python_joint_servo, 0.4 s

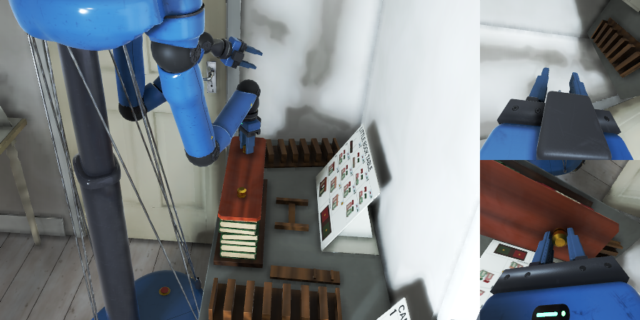R joints -39 11 94 0 -106 35, 408 50 233, 0 0 -100, -8 100 0, 29. L joints 4 -9 140 4 -65 -94, 525 235 475, 91 0 -42, -42 2 -91, 43. Torso joints 831. Base. Camera -271 -1291 1209, 36 74 -57, 90 -43 2
right.servo_j([-0.680, 0.197, 1.646, 0.000, -1.844, 0.604])
right.gripper.move(0.029)
left.servo_j([0.075, -0.162, 2.439, 0.071, -1.142, -1.648])
left.gripper.move(0.043)
torso.move(0.831)
base.move(0.000, 0.000, 0.000)

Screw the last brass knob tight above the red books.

right.servo_j([-0.677, 0.195, 1.648, 0.002, -1.844, 1.421])
right.gripper.move(0.022)
left.servo_j([0.073, -0.161, 2.439, 0.069, -1.142, -1.647])
